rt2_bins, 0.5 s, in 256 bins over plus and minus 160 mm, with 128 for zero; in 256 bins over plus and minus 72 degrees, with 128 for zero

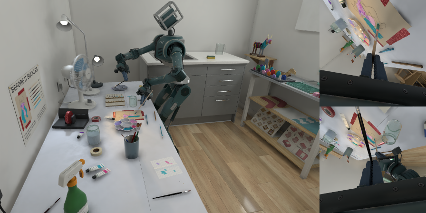R 449 275 206, -14 76 -63, -63 -56 -53, 3. L 352 473 80, 34 81 -47, -81 0 -59, 7. Base. Camera 572 1831 685, -23 -88 -42, -97 23 3

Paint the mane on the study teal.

0 128 128 128 128 128 128 255 133 149 151 128 128 128 255 128 128 128
